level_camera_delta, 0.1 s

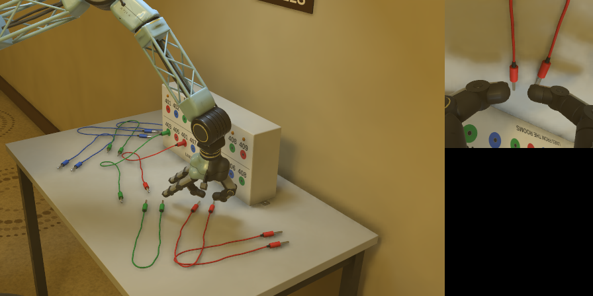R -15 827 1386, -1 96 28, -98 -7 20, 20, tips 0 -23 158, 30 125 157, 0 21 160, -30 123 159. Base. Camera 888, 1 43 90, 100 -3 0

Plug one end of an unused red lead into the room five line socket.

R502533500500498500501t500500500i500501500m500500500r500503498 B500500500
